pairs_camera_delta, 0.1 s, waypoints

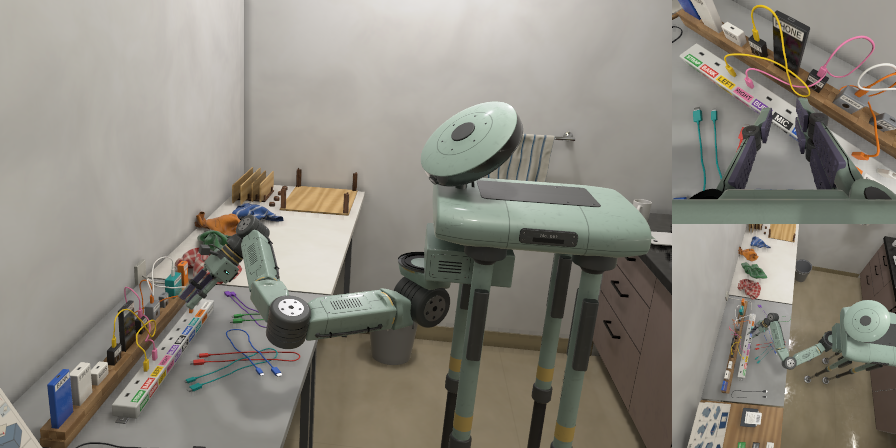R -389 202 1787, -67 74 -5, -45 -35 82, 30. Base. Camera 1734, 4 -95 -31

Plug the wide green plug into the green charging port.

position x=+32 y=-6 z=+52 rotation rx=+8.1 ry=-8.8 rz=-12.8 grip=-1 | base forward=+0 left=+0 turn_left=+0.0
